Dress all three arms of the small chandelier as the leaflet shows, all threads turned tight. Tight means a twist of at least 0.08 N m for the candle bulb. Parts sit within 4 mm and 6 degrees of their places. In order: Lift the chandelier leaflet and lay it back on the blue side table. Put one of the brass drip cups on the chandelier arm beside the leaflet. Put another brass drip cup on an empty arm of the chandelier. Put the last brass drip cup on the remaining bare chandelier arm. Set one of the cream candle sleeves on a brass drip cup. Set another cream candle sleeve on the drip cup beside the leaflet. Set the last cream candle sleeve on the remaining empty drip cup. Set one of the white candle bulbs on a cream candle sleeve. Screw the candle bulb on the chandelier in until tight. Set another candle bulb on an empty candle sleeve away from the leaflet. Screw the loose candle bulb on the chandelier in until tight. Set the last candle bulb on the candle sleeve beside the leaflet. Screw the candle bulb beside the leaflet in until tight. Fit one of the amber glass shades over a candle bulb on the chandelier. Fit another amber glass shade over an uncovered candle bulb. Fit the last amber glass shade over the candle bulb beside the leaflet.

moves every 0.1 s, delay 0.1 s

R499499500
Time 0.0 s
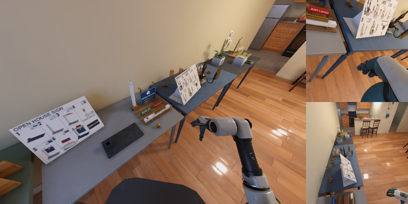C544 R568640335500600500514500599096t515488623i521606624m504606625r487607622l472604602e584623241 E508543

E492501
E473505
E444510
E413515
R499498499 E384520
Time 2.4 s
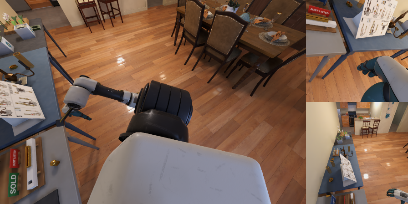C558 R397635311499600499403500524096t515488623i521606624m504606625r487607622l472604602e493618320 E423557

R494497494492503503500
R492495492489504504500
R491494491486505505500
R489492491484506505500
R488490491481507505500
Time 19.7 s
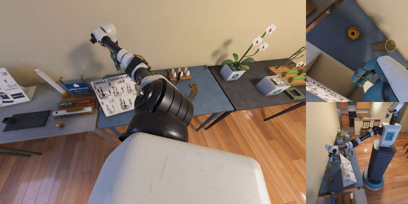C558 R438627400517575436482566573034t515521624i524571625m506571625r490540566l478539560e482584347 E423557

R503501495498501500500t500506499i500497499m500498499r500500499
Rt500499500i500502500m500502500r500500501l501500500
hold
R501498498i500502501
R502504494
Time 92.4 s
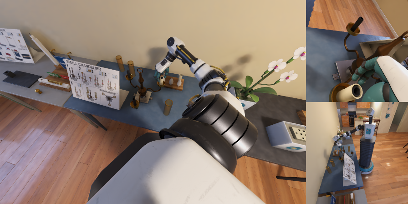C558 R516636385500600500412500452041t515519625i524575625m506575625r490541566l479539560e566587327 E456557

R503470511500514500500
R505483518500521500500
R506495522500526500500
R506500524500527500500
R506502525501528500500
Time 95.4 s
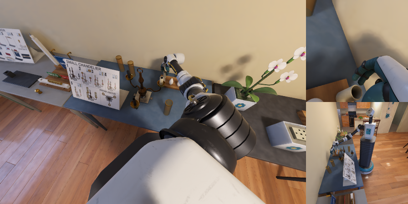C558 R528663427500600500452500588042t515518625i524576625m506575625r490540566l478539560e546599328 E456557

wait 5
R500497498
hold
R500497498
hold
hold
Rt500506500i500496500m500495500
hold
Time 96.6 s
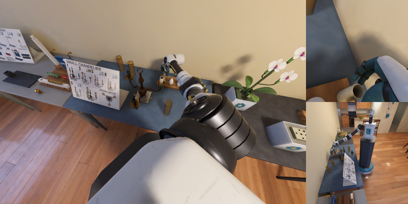C558 R528663427500600500452500588039t515520625i524575625m506574625r490540566l478539560e546599328 E456557

Rt500505500i500496500m500495500
Rt500505500i500496500m500495500
Rt500504500i500496500m500495500
Rt500504500i500496500m500495500
Rt500505500i500496500m500495500
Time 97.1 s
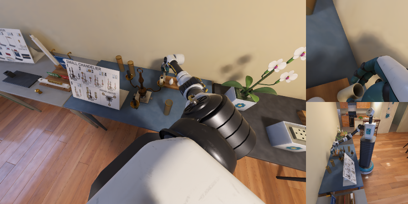C558 R528663427500600500452500588024t515527625i524568625m506565625r490540566l478539560e546599328 E456557

Rt500505500i500496500m500495500
Rt499500500i500496501m500501500
Ri500496500
Rt500505499i499500500m500497499
Rt501511498i499499499m500494499r500500499l500500499
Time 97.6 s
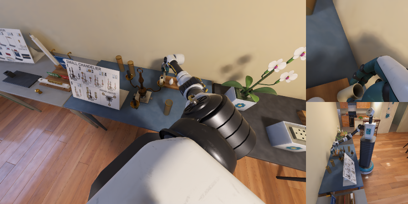C558 R528663427500600500452500588022t515527625i524563626m506565625r490540566l478539560e546599328 E456557

Rm500495499r500500497l501500497
Rt501510497i500497499m500495498
R500494498i499496499m500494498r500500497l501501497
R500488498r500500497
R498478497t501510498r500500497l500500498
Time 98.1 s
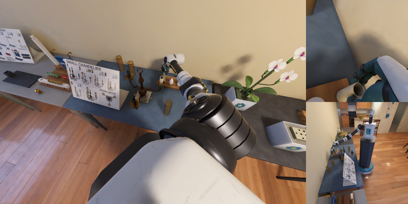C558 R528662427500600500452500588020t515530624i524565625m507564626r490540562l479540556e546599328 E456557

R495469496r500500497l500500498
R485465493500501500500l500501498
R470467488500503500500r500501497l500501498
R459471484500505500500t500511497i500495498m499493497l500501498
R453473482500505500500t500512496l500501498
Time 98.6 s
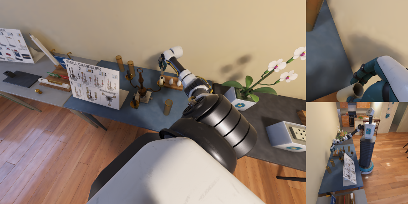C558 R516646423500600500456500590019t516530625i524565625m506564626r490541558l478541552e551600325 E456557

R452475482500504500500t500513496i499495498r499501499
R452476483500504500500i499495499l500501499
R453475483500505500500r500501499
R453476483500505500500
R453476483500504500500
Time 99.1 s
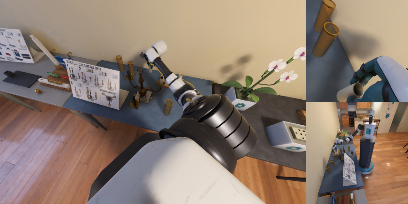C558 R494635416500600501463500593019t515530624i524565625m506564626r490542556l478542551e539606323 E456557

R453476482499504500500
R453475482499505500500
R453475482500505500500
R455476483500504500500
R455476483500504500500
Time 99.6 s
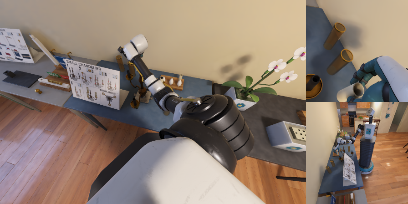C558 R469623407500600500471500596019t515530624i524565625m506564626r490542556l478542551e514609321 E456557

R463480486500504500500
R472485489500503500500
R483490493
R493495496
R499497498
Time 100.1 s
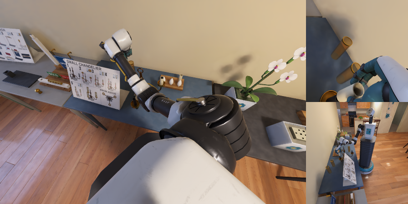C558 R454615402500600500476500597019t515530624i524565625m506564626r490542556l478542551e495604318 E456557

hold
hold
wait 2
R500499499
hold
Rt500512497m500492497r499501500
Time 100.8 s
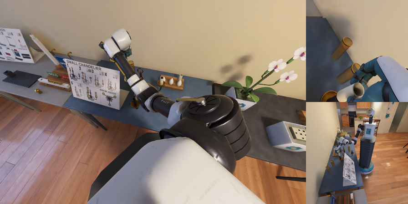C558 R453615402500600500476500597019t515530624i524565625m506564626r490542556l478542551e495604318 E456557

hold
hold
R501508498502500499500
R502518497502500498500
R501527497
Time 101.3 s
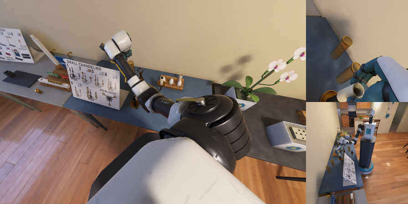C558 R454620402502600501476499597019t515530625i524564625m506563625r489543556l478542551e496606316 E456557

R501530499501500499500
R500533499501500500500
R500531498
R500525498
R500517499
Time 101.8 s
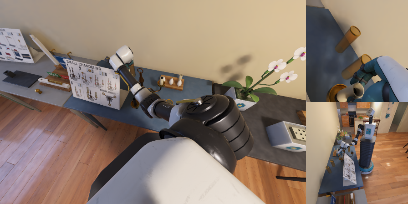C558 R454636402502600502476499597019t515530625i524564625m506563625r489543556l478542551e499611312 E456557

R500508499
R500501498
hold
hold
Rt499509498i500496499m500494498
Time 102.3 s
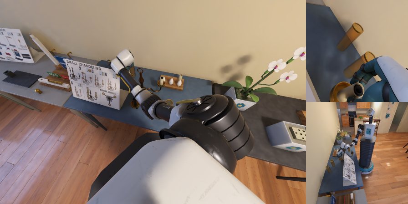C558 R454639402502600502476499597019t515530625i524564625m506563625r489543556l478542551e499612311 E456557

Rt500503499i500499499m500498499
Rt500499500i500501500m500501500
Rt500497500i500503500m500503500
Rt500495500i500505500m500505500
R500498499t500490500i500510501m500511500r500498503l501498502
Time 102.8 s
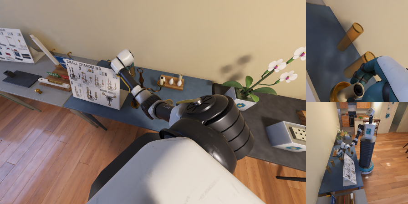C558 R454639402502600502476499597026t515526625i524568625m506567626r489543556l478542551e499612311 E456557

Rt500492500i500507501m500508500r500499503l500499503
Rt500496500i500503500r500498506l501498505
hold
Rr500500504l500500502
Rm500499500r500500502l500500502
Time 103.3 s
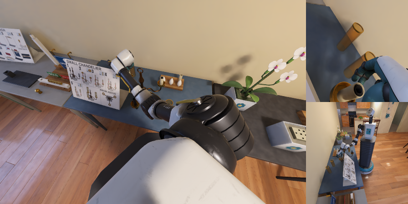C558 R454639402502600502476499597040t515519625i524574625m506575626r490540563l479539556e499612311 E456557

Rr500500502
Rr500500502
Rl501500502
Rr500500501
R500497498t500499500i500501500m500501500
R500489499499500501500
R502480499498501502500i500501500
R510470501499503501500
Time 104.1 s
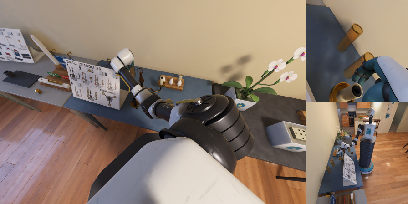C558 R454635402500600501477500597041t515518625i524575625m506575626r490541566l479539559e499611313 E456557

R520467501500505500500
R535475504500510500500
R547490506500513500500
R554498507500515500500
R553499506500515500500
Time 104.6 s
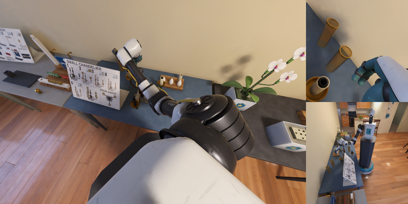C558 R471626405500600500492500600042t515518625i524575625m506575626r490541566l479539559e508611316 E456557

R554500507500515500500
R552502507500515500500
R552505506500515500500
R552508506500515500500
R552510506500514499500
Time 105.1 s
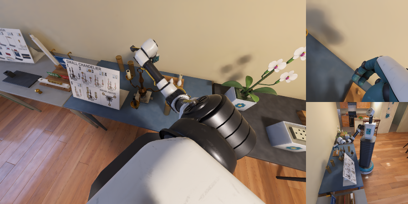C558 R499628408500600500520500598042t515518625i524575625m506575626r490541566l479539559e530611319 E456557

R552511507500514499500
R551513507500515500500
R550515506500515500500
R550517506500514500500
R549517506500514500500
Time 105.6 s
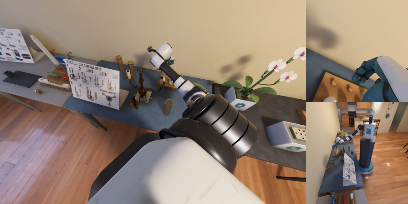C558 R529637412500600500548500588042t515518625i524575625m506575626r490541566l479539559e555604319 E456557

R550518506500514499500
R548518506500514499500
R547518506500513500500
R543518505500512500500
R534514504501510499500
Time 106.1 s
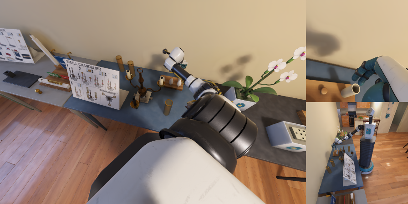C558 R552647416500600499566501575042t515518625i524575625m506575626r490541566l479539559e562600319 E456557

R523509502501507499500
R511503500
R503499499500501500500
hold
hold
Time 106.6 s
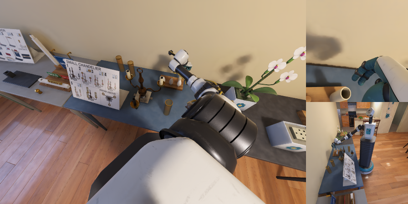C558 R561651417500600500572500569042t515518625i524575625m506575626r490541566l479539559e563599320 E456557

R500505500
R501513501
R501520502
R501523501
R500520500
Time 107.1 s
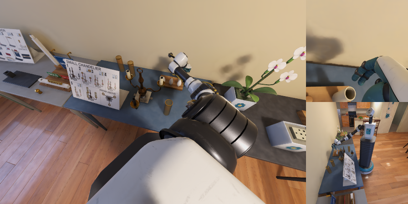C558 R562659418500600500572500569042t515518625i524575625m506575626r490541566l479539559e557602320 E456557

R499514498
R499507498
hold
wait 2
Rt500506500i500495500m500495500
hold
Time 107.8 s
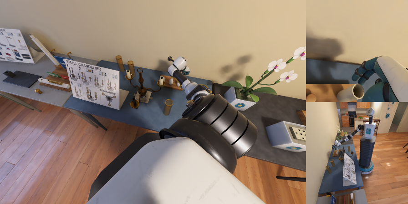C558 R562664418500600500572500569041t515518625i524575625m506575626r490541566l479539559e555604320 E456557

Rt500506500i500495500m500494500
Rt500505500i500495500m500494500
Rt500505500i500495500m500494500
Rt500505500i500495500m500494500
Rt500505500i500495500m500494500
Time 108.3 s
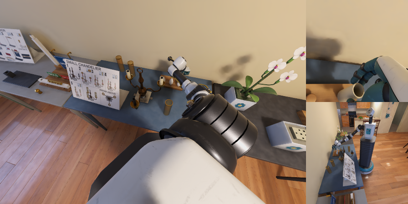C558 R562664418500600500572500569024t515527625i524567625m506566626r490541566l479539559e555604320 E456557

Rt500500499i500495500m500500499
Rt500505498i499499499m500498498
Rt501511497i499498499m500496498r500500498l500500499
Rm500495499r500500497l500500497
Ri499496499
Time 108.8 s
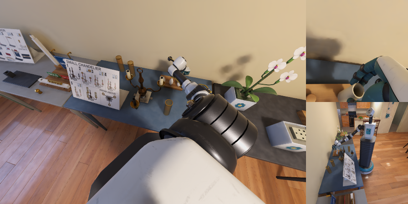C558 R562664418500600500572500569021t515528624i524564625m506564625r490541565l479540559e555604320 E456557

R500494498m500494498r500500497l501501497
R500488498r500500497
R499478499l501501498
R497469498500498500500r500501497l500500498
R489462497500493500500l500500498
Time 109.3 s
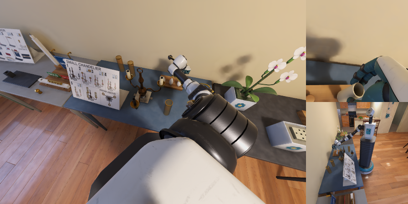C558 R562659418500600500572500569021t515529624i523564625m506564626r490541561l479541555e558602320 E456557

R477458495500486500500t500510498i500495499r500501497l500500498
R467458493500481500500t500511498m500494498l500501498
R462460491500478500500t500512497i499494498m500493497r500501498
R461461491499477500500l500501499
R461460491499476500500r500501499
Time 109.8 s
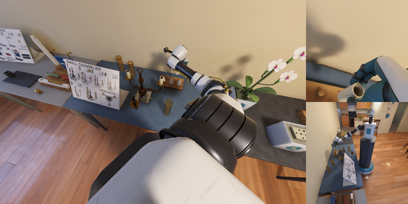C558 R547637415501600501548499588020t515529625i524564625m506564626r490542557l478542552e572591320 E456557

R462461492500477501500t501513497i499495499
R461461492500477501500
R461461492500477501500
R461461492500476500500
R461461490500475500500
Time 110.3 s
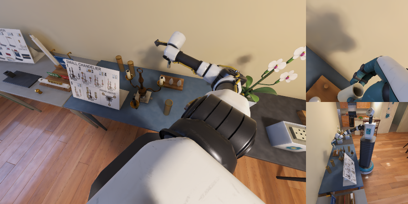C558 R526617411500600501507499600020t515529625i524564625m506564625r490543556l478542551e576579324 E456557

R460462487500475501500
R462463485499474501500
R462464482499473500500
R462465479500472500500
R465469476500472500500
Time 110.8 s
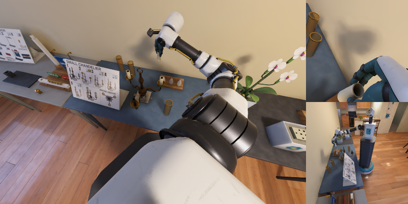C558 R506598404500600500460500592020t515529625i524564625m506564625r490543556l478542551e569580329 E456557

R467471473500471500500
R469473470500471501500
R472476467500472501500
R474478465500472500500
R477481463500472500500
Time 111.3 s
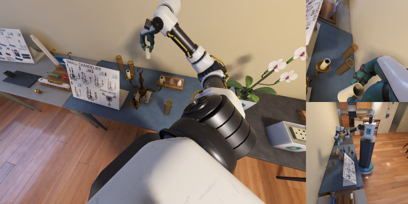C558 R490584388500600501419499559020t515529625i524564625m506564625r490543556l478542551e561581333 E456557

R478484460499471500500
R481487456499471500500
R482489455499472500500
R484490454499472500500
R483491454499472500500
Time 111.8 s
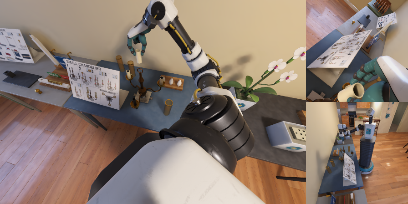C558 R479578367500600501400500510020t515529625i524564625m506564625r490543556l478542551e554582336 E456557

R483495453499471500500
R483504453499472500500
R485518459499475500500
R489533467499480500500
R493544477500487500500
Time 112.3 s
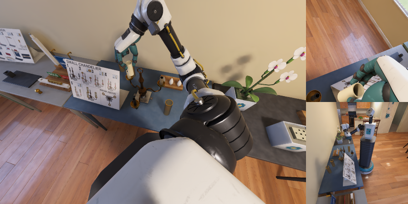C558 R472580346500600500407500464020t515529625i524564625m506564625r490543556l478542551e543589336 E456557

R496549488500493500500
R498551494
R499550497
R499542498
R499531499
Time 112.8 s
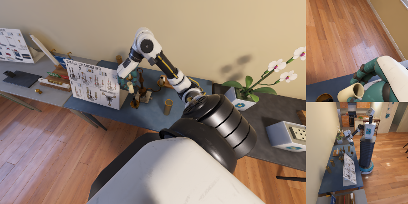C558 R470608339500600500412500452020t515529625i524564625m506564625r490543556l478542551e545607321 E456557

R499518499
R500507499
hold
hold
hold
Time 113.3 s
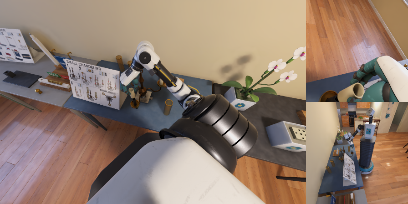C558 R470615340500600500412500452020t515529625i524564625m506564625r490543556l478542551e546610318 E456557

R499505499
R499512499499500500500t502513496m500494498
R499520499
R500524499
R500526499
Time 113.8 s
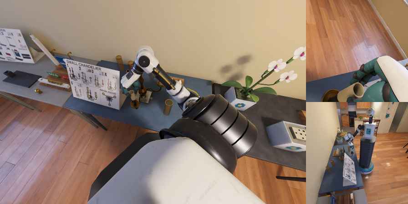C558 R470623340500600499412499452020t515529624i524564626m506564626r490543556l478542551e546613314 E456557

R500527499500500499500
R499526499
R499524499500500500500
R499518498
R499512498
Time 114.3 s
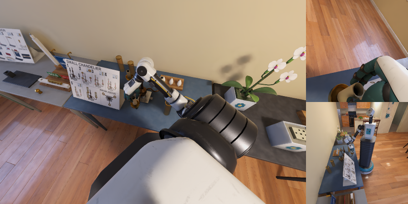C558 R470636340500600498412500452020t515529624i524564626m506564626r490543556l478542551e544618307 E456557

R499505499
hold
Rt500509498i500497499m500496499
hold
Rt500507499m500497499
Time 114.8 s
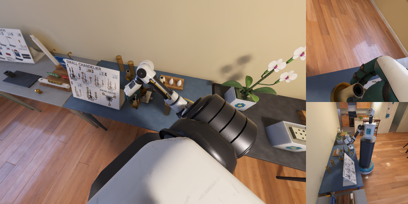C558 R470639340500600499412500452020t515528624i524564625m506564626r490543556l478542551e544619305 E456557

Rt500503500i500499500m500499500
Rt500499500i499501500m500501500
Rt500497500i499503500m500503500
Rt500496499i500505500m500505499
Rt500491499i500509500m500510499r500499502l501498502
Rt500494500m500508500r500498506l500499503
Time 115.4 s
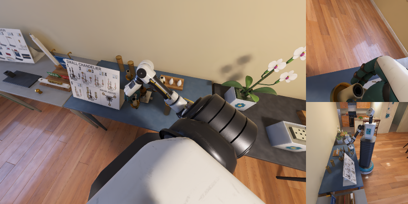C558 R470639340500600499412500452029t515524624i524568625m506568625r490543556l478542551e544619305 E456557

Rt500497500r500500505l500498505
Rm500501500r500499503l500499504
Rr500500502l500500502
Rr500500502l501500502
Rr500500502
Rr500500502l500500502
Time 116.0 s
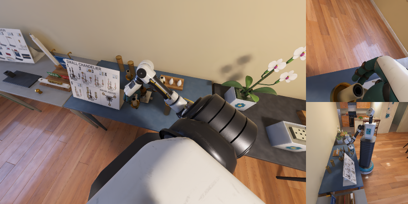C558 R470639340500600499412500452040t515519624i523574625m506574625r490541564l479540558e544619305 E456557

Rr500500502
Rl500500501
R499497499r500499501
R499490499501500500500
R500482499
R500478499501500500500
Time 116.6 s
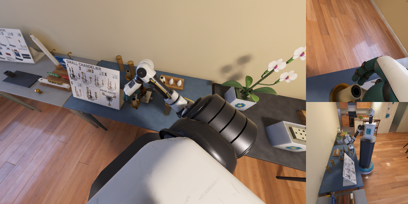C558 R470636340500600499412500452040t515519624i523574625m506574625r490540566l478540559e544619306 E456557

R500479499
R499486499
hold
hold
hold
hold
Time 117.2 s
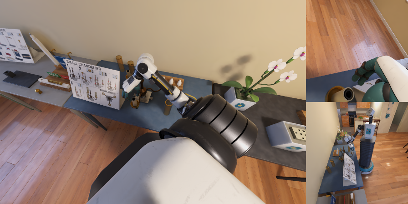C558 R470630340500600500412500452040t515519624i523574625m506574625r490540566l478540559e545616310 E456557

hold
R499499499
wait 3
Rt500499500i500502500m500499500
Rt500493502i499509502m499491497
Rt500482501i496520501m499478480
Rt500474499i495524499m500472461
Rt500477497i494520496m500481457
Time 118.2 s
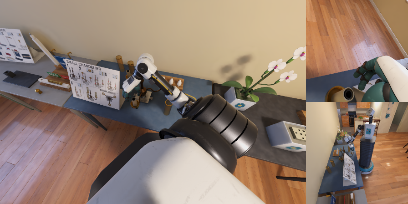C558 R470630340500600500412500452056t515501626i520595627m505550602r490540566l478540559e545616310 E456557

Ri495511497m501493473
hold
Rm500500497
hold
R499494499t500517502i500488502
R499485499
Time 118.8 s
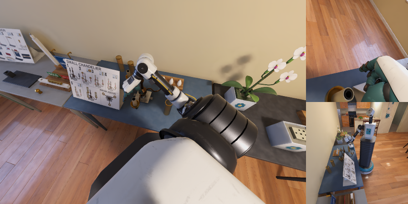C558 R470630340500600500412500452072t515488623i515606624m506543575r490540566l478540559e545616310 E456557

R499471502501501501500t500514501i500487501
R499458506501502501500t500509500i500489500
R499452513500505500500t500510500i500490500
R499453522500509500500t500510500i500490500
R498458533500513500500t500500499i500499500
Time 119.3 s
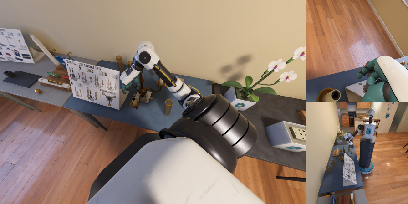C558 R470614343499600501410500456039t515510625i515585626m506543575r490540566l478540559e546608320 E456557

R498466542500515500500t500505499i500495499m500500498r500500498l501500499
R497475548500517500500t500502500i500496500m501500500r499500500l501500500
R498483551500519500500t500499500i500499500r500500501
R500489552500521500500t500504500i500495500m500501500r500500501
R505495552501522500500t500499500i500499500m499500500
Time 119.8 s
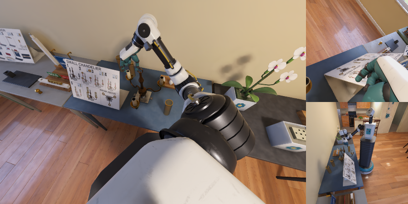C558 R469597369499600500401499487031t515515624i515579626m507543574r490540566l479540559e537597332 E456557

R512502551501524499500t500505499i500495499m500500499
R520509548501524499500t500499500i500501500m500500501
R527516542501524500500t500499500
R533523534501523500500
R538528527501522500500
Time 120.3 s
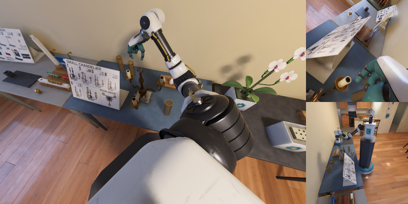C558 R477600392500600499403500526028t515517624i515576625m506544574r490540566l479540559e540594333 E456557

R541531521501520499500
R542532515501518499500
R541532512501516500500
R542533510501516500500
R542533510501516500500
